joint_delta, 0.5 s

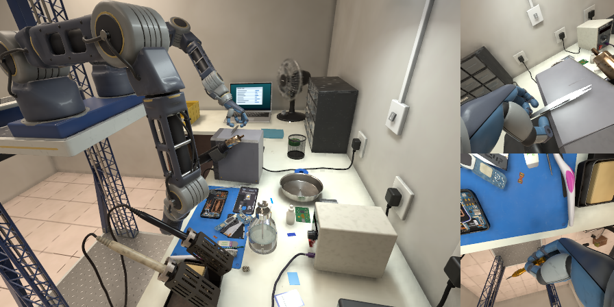R joints 15 80 -2 93 12 44 38, 506 -173 60, -61 71 -36, -10 -51 -85, 0, tips 20 36 102, 20 49 106, 4 41 103, -9 32 50. L joints 72 77 53 121 34 -23 -77, 641 239 190, 0 -37 -93, -99 -13 5, 14, tips 14 -21 90, 14 -58 92, 5 -37 62, -8 -34 56. Torso joints 722. Camera 813 -630 516, -21 87 -45, 98 20 -6

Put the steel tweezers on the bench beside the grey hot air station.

Rt496504498i498493497m500500500r500500500 L301347276415717756544501t500500500i500500500m500500500r500500499
